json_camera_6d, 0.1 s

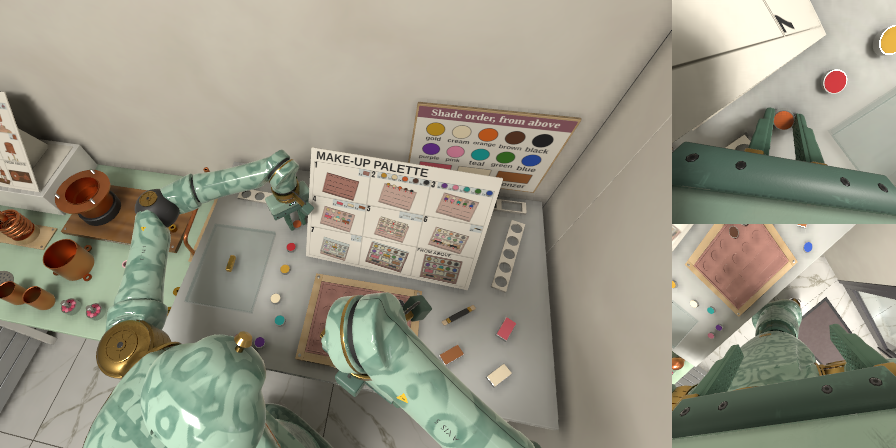R 44 219 578, 5 52 85, 78 51 -35, 110. L -109 -3 1080, 11 60 79, -88 43 -20, 24. Base. Camera 935, -5 -52 -86
{"right": {"position": [0.044, 0.219, 0.578], "rotation": [0.619, -0.688, 0.379, 0.784, 0.510, -0.355], "gripper": 0.110}, "left": {"position": [-0.109, -0.003, 1.080], "rotation": [0.465, 0.673, -0.576, -0.878, 0.434, -0.203], "gripper": 0.024}, "base": [0.000, 0.000, 0.000]}

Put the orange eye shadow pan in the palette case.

{"right": {"position": [0.044, 0.219, 0.578], "rotation": [0.619, -0.688, 0.378, 0.784, 0.510, -0.354], "gripper": 0.110}, "left": {"position": [-0.110, -0.011, 1.065], "rotation": [0.465, 0.673, -0.576, -0.878, 0.434, -0.202], "gripper": 0.014}, "base": [0.000, 0.000, 0.000]}
